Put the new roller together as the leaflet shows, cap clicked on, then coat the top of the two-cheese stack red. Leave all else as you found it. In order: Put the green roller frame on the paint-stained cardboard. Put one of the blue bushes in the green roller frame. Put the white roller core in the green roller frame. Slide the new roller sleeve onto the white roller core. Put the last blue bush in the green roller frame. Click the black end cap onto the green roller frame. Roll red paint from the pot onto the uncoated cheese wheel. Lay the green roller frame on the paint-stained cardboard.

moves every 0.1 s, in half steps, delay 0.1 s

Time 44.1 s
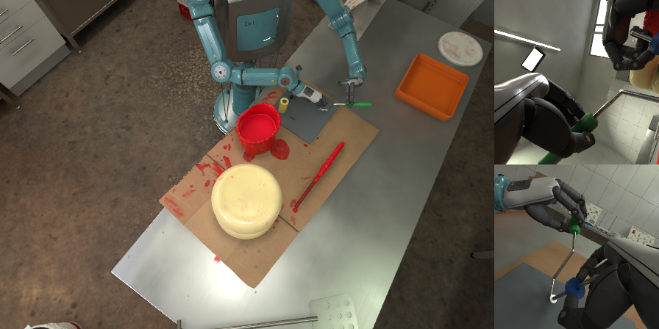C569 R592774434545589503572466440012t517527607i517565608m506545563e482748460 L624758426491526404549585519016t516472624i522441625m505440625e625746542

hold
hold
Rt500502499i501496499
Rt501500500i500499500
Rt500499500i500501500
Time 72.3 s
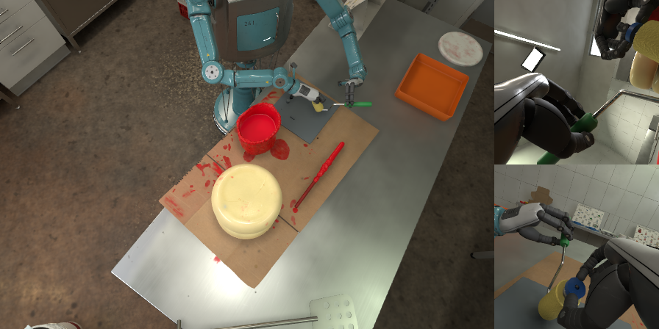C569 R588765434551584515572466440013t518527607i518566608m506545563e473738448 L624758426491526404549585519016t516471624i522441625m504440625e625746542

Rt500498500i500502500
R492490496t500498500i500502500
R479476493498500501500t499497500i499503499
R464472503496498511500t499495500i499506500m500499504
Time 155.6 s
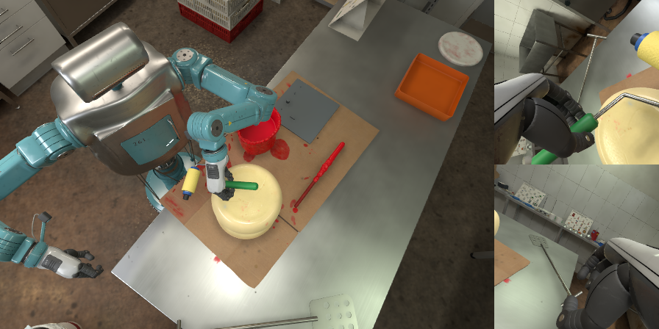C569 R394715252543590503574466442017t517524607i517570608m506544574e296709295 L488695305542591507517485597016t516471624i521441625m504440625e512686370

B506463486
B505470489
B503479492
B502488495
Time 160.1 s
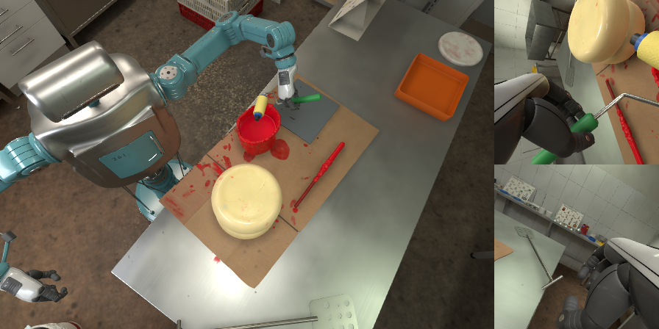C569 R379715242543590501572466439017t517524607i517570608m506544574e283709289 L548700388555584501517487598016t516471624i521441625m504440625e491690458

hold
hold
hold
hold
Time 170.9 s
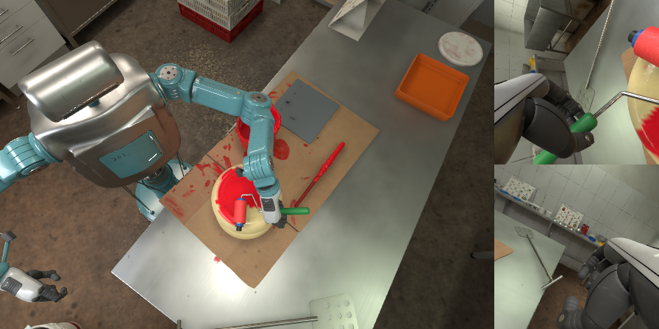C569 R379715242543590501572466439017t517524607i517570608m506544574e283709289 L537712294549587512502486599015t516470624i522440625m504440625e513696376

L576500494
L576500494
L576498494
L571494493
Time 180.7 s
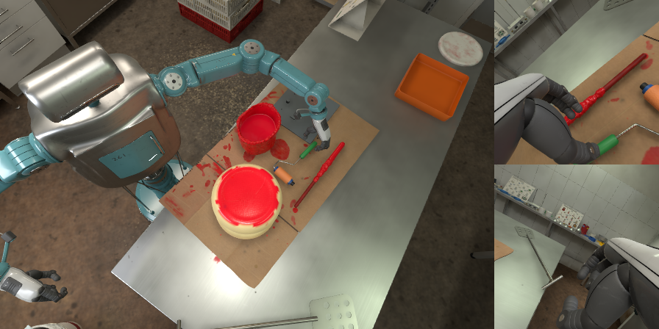C569 R379715242543590501572466439017t517524607i517570608m506544574e283709289 L575753375481598498429487569050t515486624i521421626m504421626e510699434

done
